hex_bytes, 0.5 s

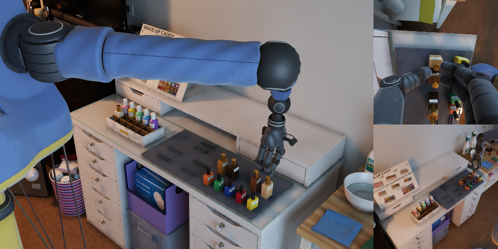R 297 991 1343, -4 100 -3, -70 -5 -71, 16, tips 0 -20 177, 15 18 178, -15 19 178. Base. Camera 1136, -1 51 86, 100 1 0

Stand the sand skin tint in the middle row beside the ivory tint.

7F37DE9FC800800800DD48007F18038008247FF8008107FB800800800
